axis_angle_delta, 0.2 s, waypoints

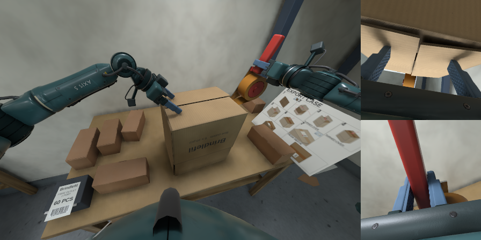R 596 -356 456, 98 21 0, 20 -94 -28, 22. L 510 -11 345, 16 -66 -73, 98 22 1, 93. Base. Head -4 41. Camera 113 -6 600, 75 -5 -66, -7 -100 0

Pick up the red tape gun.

right position: 0.0 0.5 0.0; rotation: 0.95 0.21 0.25 1.5; gripper: 0.0
left position: 0.0 0.0 -0.5; rotation: 0.68 0.73 -0.03 0.7; gripper: 9.4
base: 0.0 0.0 0.0
